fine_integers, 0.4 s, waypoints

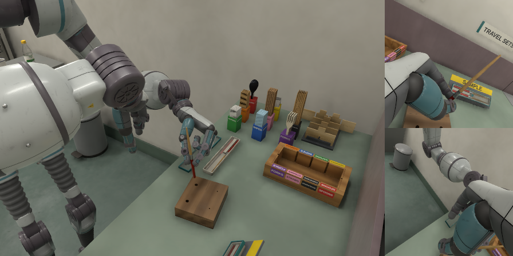R 482 159 271, 1 1 -100, -62 78 0, 30, tips 21 23 153, 21 94 155, 9 54 93. L 568 279 169, 41 -75 -51, -89 -46 -3, 0, tips 22 -45 153, 24 -69 155, 9 -55 78. Camera 976 -158 706, -56 59 -58, 73 68 0
48245,15883,27061,-10315,29508,81,3044,2092,2322,15299,2144,9365,15472,894,5446,9273,56803,27883,16928,20233,-12500,11733,0,2185,-4531,15289,2446,-6884,15518,859,-5550,7836

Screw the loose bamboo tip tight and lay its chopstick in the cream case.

47113,14938,27073,-10716,29501,-8,3049,2101,2278,15301,2138,9350,15440,891,5453,9212,55209,33705,18333,21887,-14797,9027,0,2430,-5724,14904,2620,-5647,15102,859,-5553,7827
